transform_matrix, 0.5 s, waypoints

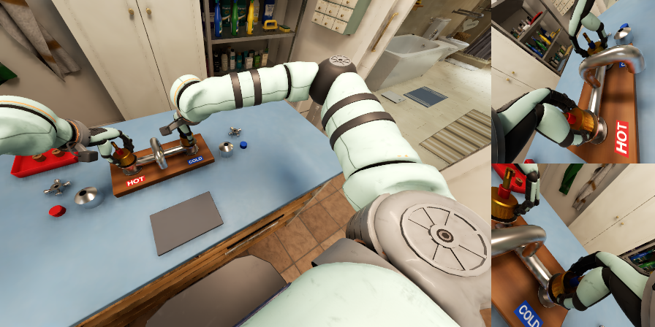R 559 -95 91, -1 -1 -100, 99 11 -1, 35, tips 13 16 105, 20 63 105, 6 64 105. L 558 86 90, -1 1 -100, -78 63 1, 35, tips 13 -16 104, 20 -63 105, 5 -63 105. Base. Camera 149 -41 466, 49 -36 -79, -49 -87 8
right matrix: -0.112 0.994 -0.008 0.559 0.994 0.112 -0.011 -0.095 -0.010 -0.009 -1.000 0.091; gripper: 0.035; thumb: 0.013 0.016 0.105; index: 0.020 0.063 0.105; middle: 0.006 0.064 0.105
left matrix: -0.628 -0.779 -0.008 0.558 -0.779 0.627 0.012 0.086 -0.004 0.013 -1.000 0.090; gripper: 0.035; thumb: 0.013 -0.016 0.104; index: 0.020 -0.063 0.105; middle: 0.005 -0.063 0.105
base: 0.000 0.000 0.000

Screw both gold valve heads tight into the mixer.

right matrix: 0.796 0.605 -0.002 0.559 0.605 -0.796 -0.006 -0.094 -0.005 0.003 -1.000 0.091; gripper: 0.020; thumb: 0.014 0.030 0.101; index: 0.019 0.055 0.104; middle: 0.005 0.055 0.103
left matrix: -0.991 0.137 -0.006 0.559 0.137 0.991 0.000 0.087 0.006 0.000 -1.000 0.089; gripper: 0.020; thumb: 0.013 -0.031 0.102; index: 0.019 -0.054 0.104; middle: 0.005 -0.056 0.103
